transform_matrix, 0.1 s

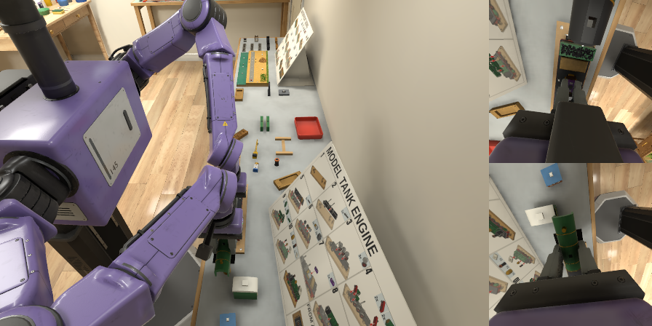R 387 -156 111, 0 0 -100, -100 -2 0, 32. L 383 -13 75, -1 0 -100, -100 -2 1, 12. Base. Camera 479 -485 701, -8 72 -69, 100 7 -3
right matrix: 0.019 -1.000 0.002 0.387 -1.000 -0.019 0.002 -0.156 -0.002 -0.002 -1.000 0.111; gripper: 0.032
left matrix: 0.015 -1.000 -0.007 0.383 -1.000 -0.015 -0.004 -0.013 0.004 0.007 -1.000 0.075; gripper: 0.012
base: 0.000 0.000 0.000

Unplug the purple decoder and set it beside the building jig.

right matrix: 0.019 -1.000 0.002 0.387 -1.000 -0.019 0.002 -0.156 -0.002 -0.002 -1.000 0.112; gripper: 0.021
left matrix: 0.016 -1.000 -0.006 0.382 -1.000 -0.016 -0.005 -0.013 0.005 0.006 -1.000 0.075; gripper: 0.000
